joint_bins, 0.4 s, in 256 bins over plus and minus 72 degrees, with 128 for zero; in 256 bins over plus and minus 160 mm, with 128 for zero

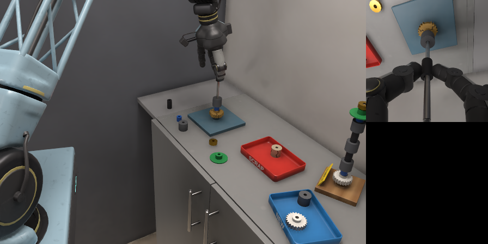R joints -57 42 -10 80 -4 50 -39, 618 603 994, 22 0 -97, -1 100 0, 12, tips 0 -19 175, 30 101 174, 0 16 178, -30 101 174. Torso joints 480. Camera 276 -498 1514, 17 83 -53, 98 -20 1

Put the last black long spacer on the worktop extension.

141 137 136 102 145 166 115 0 128 128 128 128 125 129 128 128 128 128 126 128 128
